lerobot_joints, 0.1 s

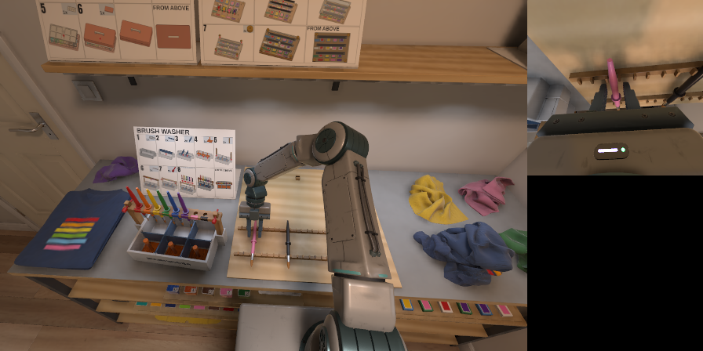R joints 4 65 37 95 -25 59 44, 446 208 29, -50 1 -87, -2 -100 0, 29. Torso joints 610. Base. Camera 4 154 802, 69 3 -72, 5 -100 0
{"j1.pos": 3.6, "j2.pos": 65.2, "j3.pos": 37.3, "j4.pos": 94.7, "j5.pos": -25.2, "j6.pos": 59.3, "j7.pos": 43.6, "grip.pos": 26, "t1.pos": 609.8, "forward.pos": 0.0, "left.pos": 0.0, "turn_left.pos": 0.0}

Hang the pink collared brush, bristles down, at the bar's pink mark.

{"j1.pos": 3.6, "j2.pos": 65.2, "j3.pos": 37.3, "j4.pos": 94.6, "j5.pos": -25.2, "j6.pos": 59.3, "j7.pos": 43.5, "grip.pos": 0, "t1.pos": 609.8, "forward.pos": 0.1, "left.pos": 0.1, "turn_left.pos": 0.0}
